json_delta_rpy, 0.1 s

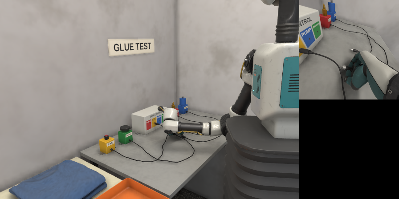R 403 -464 11, 28 -25 -93, -67 -74 0, 3, tips 18 33 106, 18 58 108, 7 44 69, -10 40 61, -21 40 55. Base. Camera 312 785 569, 18 -95 -25, -98 -17 -4

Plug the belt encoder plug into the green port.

{"arm": {"position": {"x": 2.6, "y": -6.9, "z": 19.2}, "rotation": {"roll": -0.4, "pitch": 0.3, "yaw": 1.0}, "grip": 0.00}}
